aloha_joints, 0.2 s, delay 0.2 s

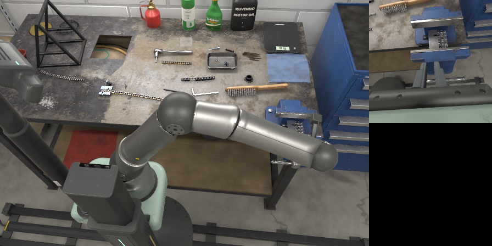R joints 96 26 1 87 40 75 -108, 134 -544 151, 63 0 -77, 0 -100 0, 14. Torso joints 410. Base. Camera -382 -278 977, 56 10 -82, 11 -99 -4
[1.671, 0.448, 0.018, 1.516, 0.704, 1.318, -1.889, 0.12, 0.410, 0.000, 0.000, 0.000]

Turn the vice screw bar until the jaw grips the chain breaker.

[1.909, 0.597, 0.106, 1.642, 1.045, 1.464, -2.259, 0.00, 0.410, 0.000, 0.000, 0.000]
